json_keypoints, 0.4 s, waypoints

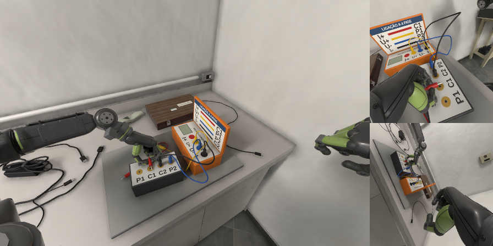R 386 -198 1191, 47 12 -87, 26 93 27, 14, tips 17 27 106, 17 68 108, 6 44 74, -10 40 66, -21 39 60. L 373 256 979, -32 -27 -91, -66 75 0, 1, tips 18 -34 106, 19 -56 108, 7 -44 64, -10 -41 58, -22 -40 52. Base. Camera 103 29 1439, 74 26 -63, 33 -94 0
{"right": {"points": [328.8, -212.3, 1295.4, 381.5, -213.2, 1186.3, 390.1, -181.8, 1195.4], "thumb": [17.3, 26.8, 106.3], "index": [17.2, 67.6, 107.5], "middle": [6.3, 43.5, 74.0], "ring": [-9.6, 40.1, 66.3], "little": [-21.1, 38.9, 59.6]}, "left": {"points": [410.6, 289.2, 1087.7, 365.8, 263.9, 978.8, 379.5, 248.4, 978.7], "thumb": [17.9, -34.5, 105.7], "index": [19.0, -56.2, 107.6], "middle": [6.8, -44.2, 64.4], "ring": [-9.8, -40.7, 57.6], "little": [-21.6, -40.5, 52.3]}, "base": [0.0, 0.0, 0.000]}

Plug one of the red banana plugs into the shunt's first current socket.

{"right": {"points": [328.8, -212.1, 1295.4, 381.5, -213.0, 1186.3, 390.1, -181.5, 1195.5], "thumb": [17.0, 26.5, 106.7], "index": [16.8, 67.4, 107.5], "middle": [6.3, 43.8, 73.3], "ring": [-9.7, 40.1, 65.5], "little": [-20.8, 38.8, 59.7]}, "left": {"points": [398.8, 282.4, 1134.3, 378.2, 266.9, 1016.7, 389.4, 250.4, 1018.6], "thumb": [18.9, -45.5, 100.7], "index": [20.3, -45.5, 101.4], "middle": [6.8, -45.2, 63.3], "ring": [-9.9, -40.9, 57.2], "little": [-21.6, -41.5, 51.3]}}
